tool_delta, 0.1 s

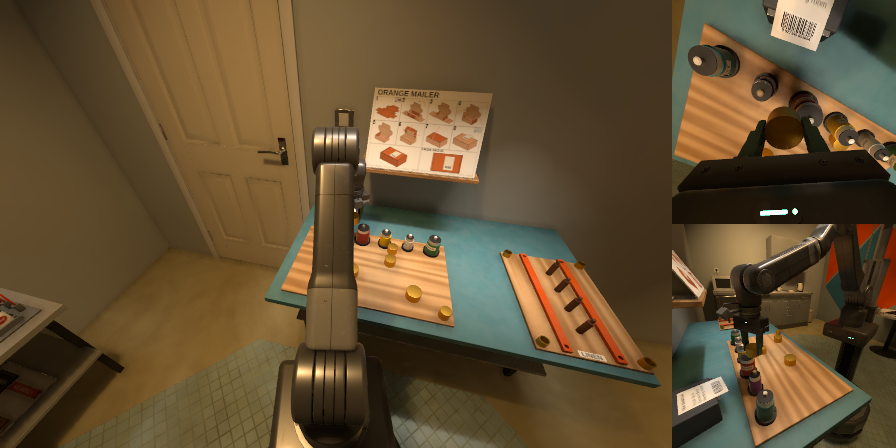R 72 641 796, 0 100 -1, 94 0 35, 49. Base. Camera 1540, 0 65 76, 100 0 0

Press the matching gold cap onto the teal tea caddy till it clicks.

R532460502500500509490 B500500500
